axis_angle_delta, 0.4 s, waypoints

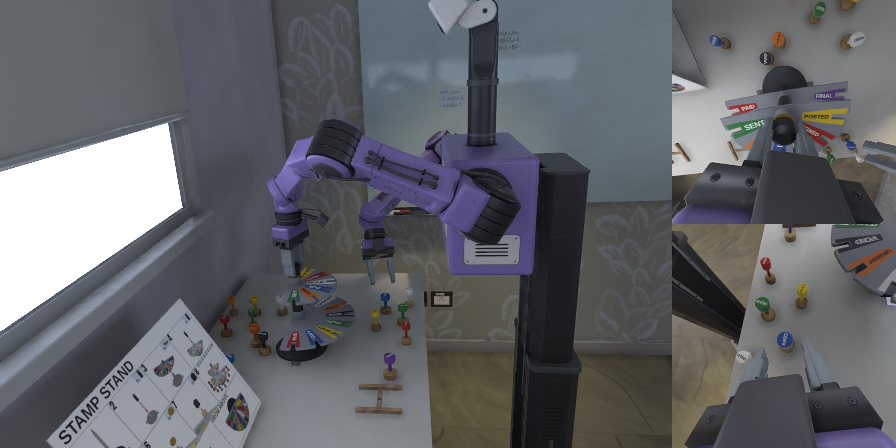R 299 -229 93, -18 63 -75, 96 27 0, 49. L 503 3 231, 0 0 -100, -33 -95 0, 31. Base. Camera 185 1148 730, 17 -94 -31, -99 -15 -7

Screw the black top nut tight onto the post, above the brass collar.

right position: 0.1 0.0 0.0
left position: 0.1 0.0 -0.1; rotation: 0.00 0.00 -1.00 62.7; gripper: 0.0
base: 0.0 0.0 0.0
